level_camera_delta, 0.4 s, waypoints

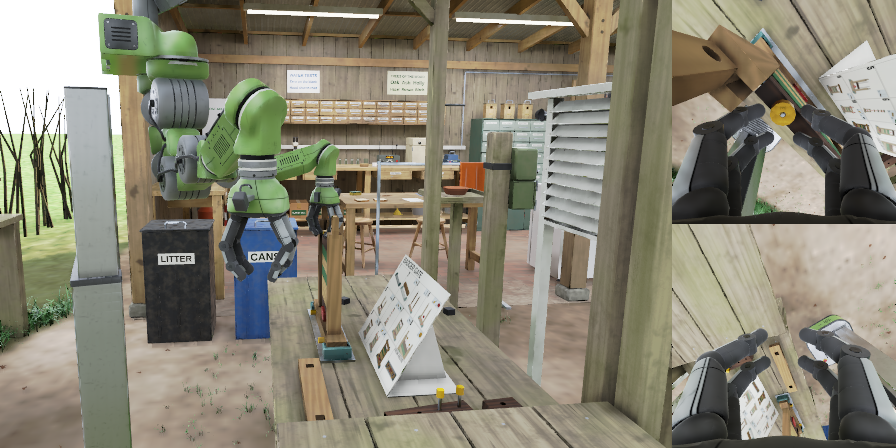R -120 227 837, 1 100 1, -99 1 16, 34, tips 19 -25 147, 18 25 147, -18 24 146, -18 -25 147. L -34 336 1718, 0 100 0, 83 0 -56, 39, tips 19 26 147, 18 -29 146, -18 -19 146, -18 19 146. Base. Camera 1364, 0 18 98, 100 -1 0

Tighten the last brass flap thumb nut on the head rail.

R500500500500500500501i500500500m500500500r500501500 L505499498500459500495i500504500m500495500r500505500 B500500500
